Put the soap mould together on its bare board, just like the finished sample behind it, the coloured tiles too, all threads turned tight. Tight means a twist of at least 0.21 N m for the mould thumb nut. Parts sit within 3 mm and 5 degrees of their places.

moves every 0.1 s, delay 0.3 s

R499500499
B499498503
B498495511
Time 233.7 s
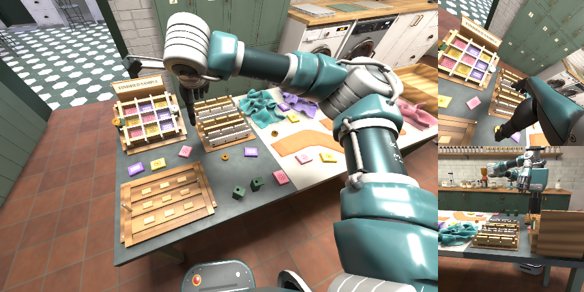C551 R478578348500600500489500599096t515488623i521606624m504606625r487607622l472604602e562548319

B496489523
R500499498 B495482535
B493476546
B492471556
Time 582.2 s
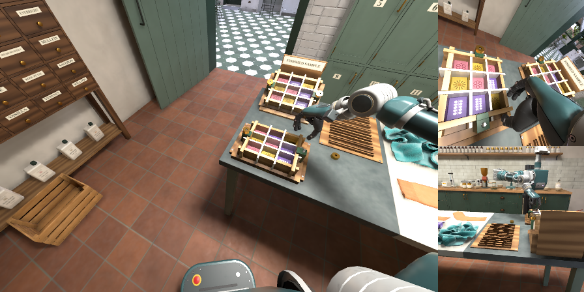C551 R582613356501600500442501582041t514519624i523575625m506574625r490540566l478539560e620557259

R546520489500465501500e491499526
R543522489500466501500e488499533
R539521491501470500500
R531519492501476500500
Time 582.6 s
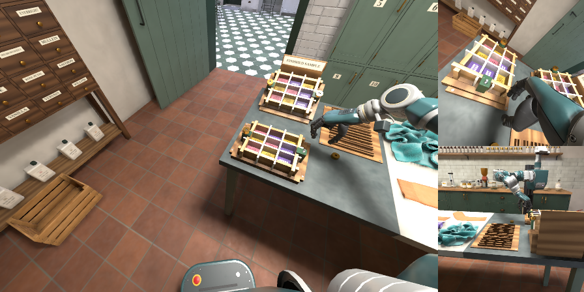C551 R599618353500600500414500552041t514519624i523575625m506574625r490540566l478539560e618557264

R520517494500484499500
R510513496500491499500
R504506498500496499500
R501502498
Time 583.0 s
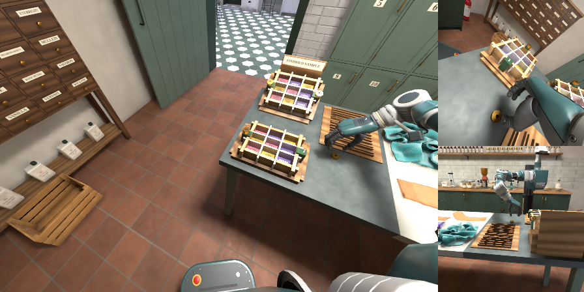C551 R614628350500600500401500514041t514519624i523575625m506574625r490540566l478539560e613559275

hold
hold
hold
hold
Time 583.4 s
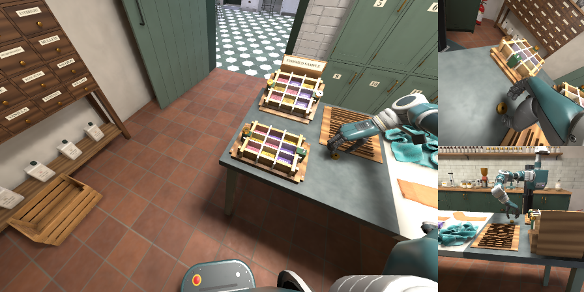C551 R616631349500600500401500511041t514519624i523575625m506574625r490540566l478539560e612560277

hold
R499499499500499500500
hold
R499499499500500500500
R499499498
hold
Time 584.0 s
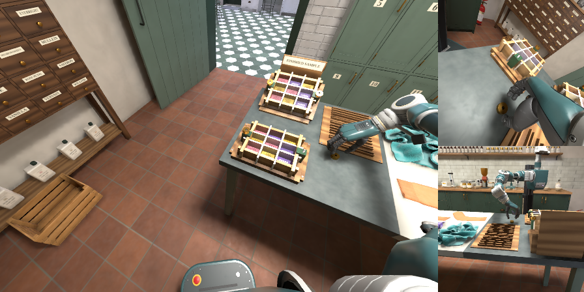C551 R616631350500600500400500510041t514519624i523575625m506574625r490540566l478539560e612560278

R499500498
R499504498500501500500
R499509498500503500500
R499513498
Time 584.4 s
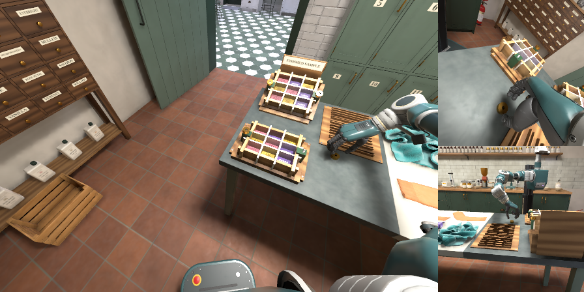C551 R616631349500600500401500510041t514519624i523575625m506574625r490540566l478539560e612560278

R499514499
R499511499
R499507499
R499503498
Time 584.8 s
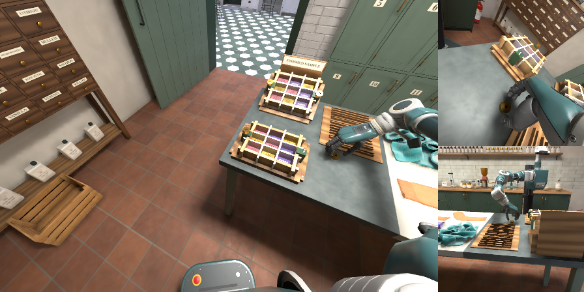C551 R616636350500600500401500513041t514519624i523575625m506574625r490540566l478539560e612562278

hold
hold
hold
Rt501505500i500495500m500495500
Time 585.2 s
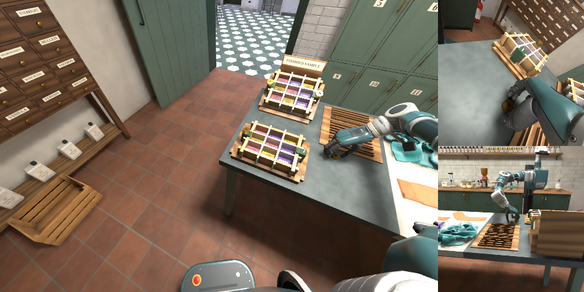C551 R616638349500600500401500513041t514519624i523575625m506574625r490540566l478539560e611563279

R499500498
Ri500495500m500495500
Rt500504500i500495500m500495500
hold
Rt500503500
Ri500498500l501500499
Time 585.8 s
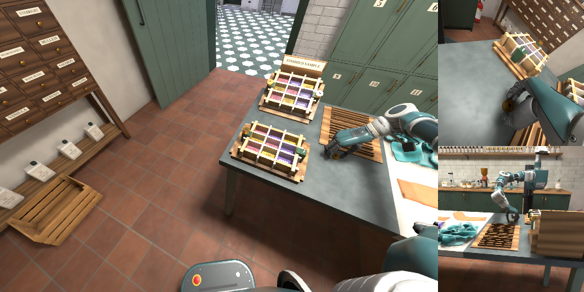C551 R616638349500600500401500513030t515524624i523569625m506569625r490540566l478539560e611563279

R499499499t501508499i500496499m500496499r500500498l501500498
Rt501511497i500494498m500494498r500500497l501500497
Rt500505499i500497499m500497499
Rt500505499i500496499m500496499r500500497l500500497
Rr500500497
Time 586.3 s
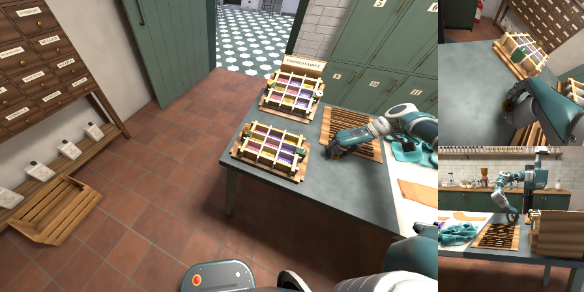C551 R616638349500600500401500513023t515527624i524566625m506566625r490540565l479539559e611563279

Rm500497499l500500498
R498498498t500504499m500498499r499501498l500501498
Ri499498500m500499500
Rt500504499
